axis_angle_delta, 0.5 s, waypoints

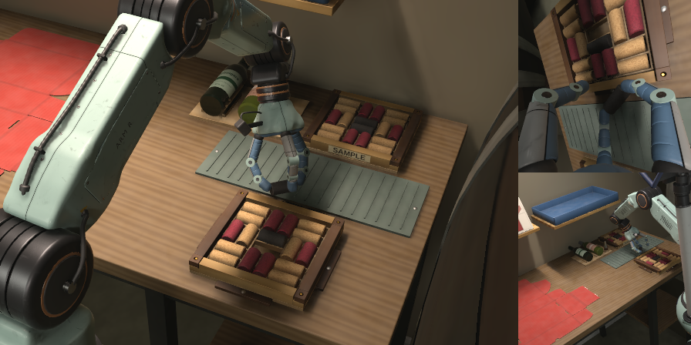R 470 -221 74, -45 -29 -85, 72 44 -53, 55, tips 0 -35 147, 31 17 146, -31 17 147. Base. Camera -543 -395 915, 76 17 -62, 24 -97 3

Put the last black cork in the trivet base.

position: -8.2 0.4 -0.1; rotation: 0.13 -0.27 -0.96 20.8; gripper: 3.9; thumb: 0.0 0.0 0.0; index: -0.4 -0.1 0.0; middle: 0.4 -0.1 -0.1
base: 0.0 0.0 0.0
